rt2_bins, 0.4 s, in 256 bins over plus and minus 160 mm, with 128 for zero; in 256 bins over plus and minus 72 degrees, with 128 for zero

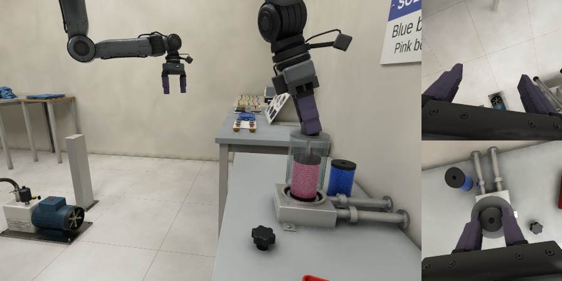R 452 -534 199, 28 -20 -94, -58 -81 0, 34. L 409 220 220, 2 -5 -100, -90 -43 1, 94. Base. Camera 67 -870 297, 42 87 -27, 90 -43 0

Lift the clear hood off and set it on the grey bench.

0 129 130 200 128 129 130 255 128 128 128 128 128 128 0 128 128 128
